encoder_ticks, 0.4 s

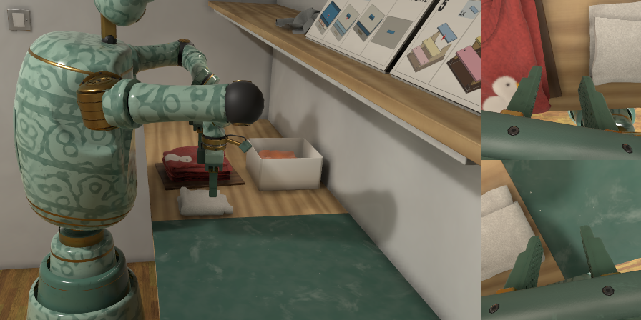R joints 110 31 -114 129 -119 83 -96, 359 -106 119, 0 1 -100, -17 -99 -1, 44. L joints 104 43 -102 132 115 -98 101, 368 153 145, 0 1 -100, -30 -95 -1, 43. Torso joints 272. Base. Camera 129 -1407 693, 21 91 -35, 98 -21 5
3303,2399,751,3516,692,2988,951,44,3226,2540,891,3546,3362,930,3197,43,272,0,0,2048

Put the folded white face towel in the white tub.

3355,2563,705,3559,704,2996,873,50,3232,2318,854,3465,3351,944,3390,43,273,0,0,2048
